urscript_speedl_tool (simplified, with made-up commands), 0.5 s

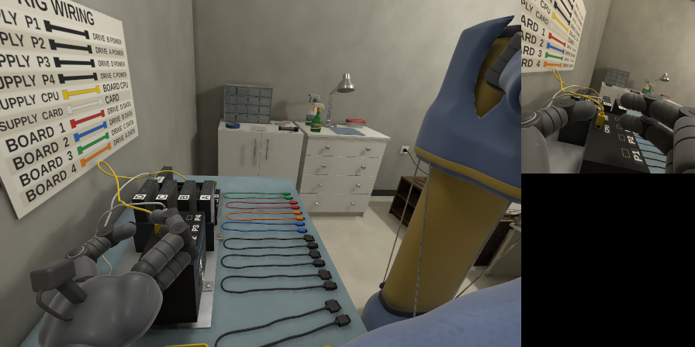R -159 227 295, -9 -11 99, 98 -21 7, 29, tips 0 -27 159, 15 24 160, -15 26 160. Base. Camera 1231, 3 41 91, 100 -7 0

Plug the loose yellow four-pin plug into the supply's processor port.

speedl(in_tool([0.004, 0.001, -0.001, 0.00, 0.00, 0.00]), a=5)
rq_move(201)
set_thumb([0.000, -0.007, 0.009])
set_index([0.000, 0.009, 0.007])
set_middle([0.000, 0.005, 0.007])
set_base([0.000, 0.000, 0.000])
